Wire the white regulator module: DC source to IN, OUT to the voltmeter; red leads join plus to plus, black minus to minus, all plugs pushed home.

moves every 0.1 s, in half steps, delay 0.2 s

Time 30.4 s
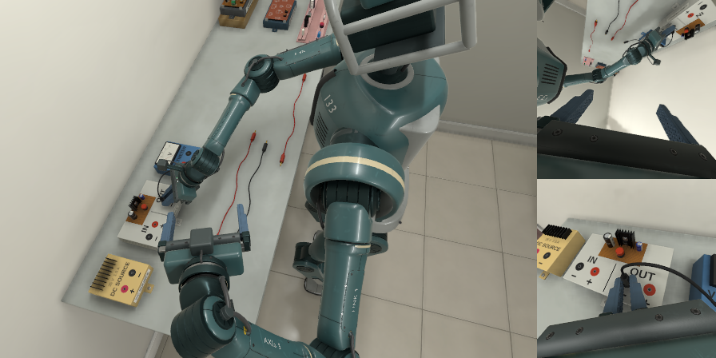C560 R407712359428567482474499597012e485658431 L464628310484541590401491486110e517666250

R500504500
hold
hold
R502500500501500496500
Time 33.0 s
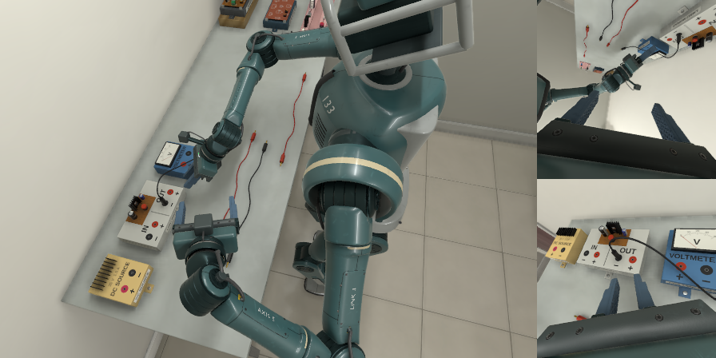C560 R430699372436573476487521597026e489654456 L456655330485541590401492487092e522674254

R567474569461530473508 L482576592492508498490e446492505
R564478573462530476500 L492568596488514499500e424518529
R562482576465528474500 L495562599484518499490e412530549
R561484580465528472500 L491560600482522496500e402530565
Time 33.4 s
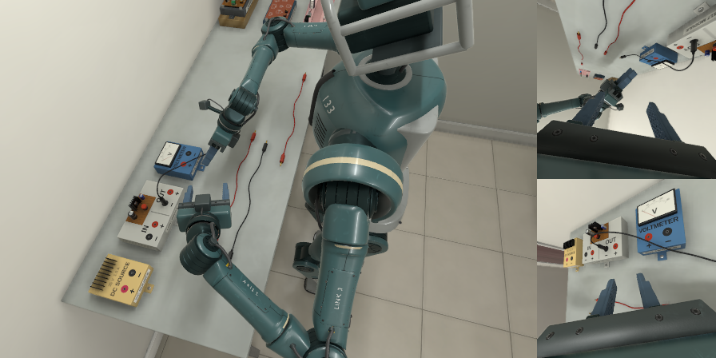C560 R445693387443575467514548587036e501657476 L452672350491546589400493494073e510675256

R558486584465530472500 L485558599482524498490e401532581
R549494588465530472500 L483558601480524500500e406534599
R542498593465528472500 L480556604478526499491
R540500599467528471500 L482554606477526501500
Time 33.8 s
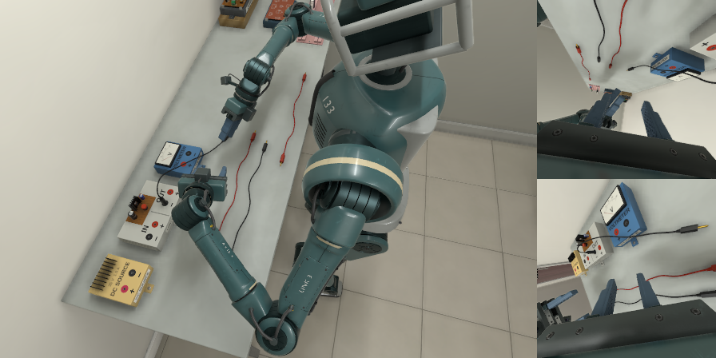C560 R457690406451576458542563565036e521656494 L450685373508557582401495513054e490682274

R543502597473526474500 L483554607477526503490
R551502578481516482500 L486552605476528505500
R553502556488508489500 L486552605476532507500
R542500535495504495500 L488552604474534509500
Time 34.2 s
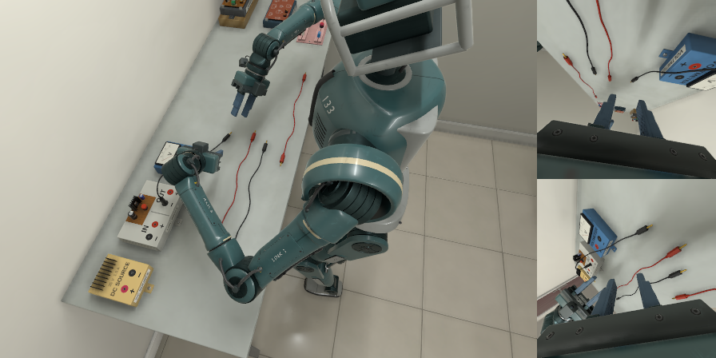C560 R467690426457575451564564542036e546650504 L447697397523570567406497535036e473683300

R526500520 L491554598473534511500
R513500507 L496554585479526510500
R504500501 L500550567488516508500
L503540542
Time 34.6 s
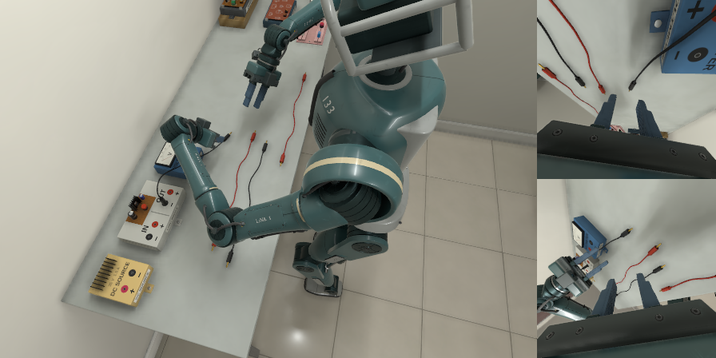C560 R474690431457575450566564540036e556645506 L445709418532582547418500557036e465676328

L504528521
L502516509
L502504502500500500500
hold
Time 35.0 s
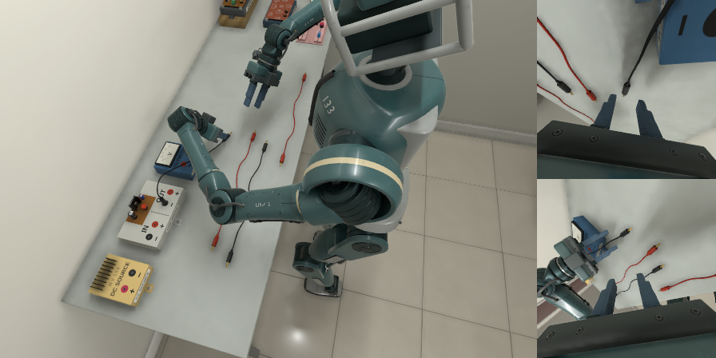C560 R474690431457575450566564540036e556645506 L446716425532584544419500559036e466675336

L498500500
hold
L500500502500500500497
L503504505
L507510506500500500496
L512520511
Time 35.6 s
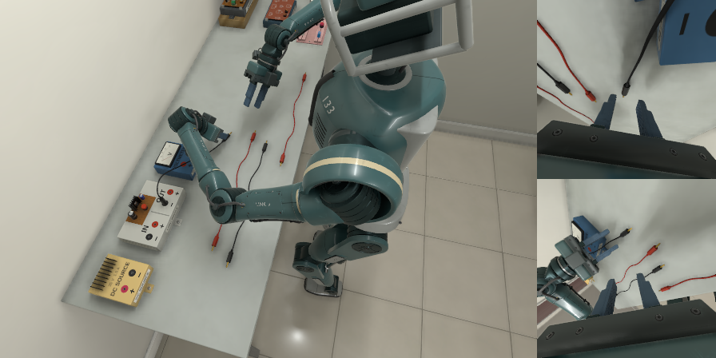C560 R474690431457575450566564540036e556645506 L446716425532584544419500559033e466675336

L514528513500498500497
L512530511
L507526508
L503520503
